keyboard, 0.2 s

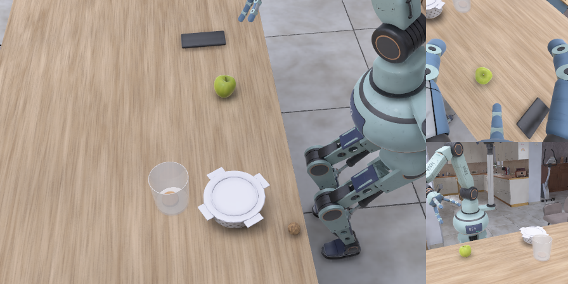R 30 997 1333, -59 58 -57, -54 24 81, 142, tips 0 -82 147, 71 41 147, -71 41 147. Camera 2040, -3 77 64, 100 4 0

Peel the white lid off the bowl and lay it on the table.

-
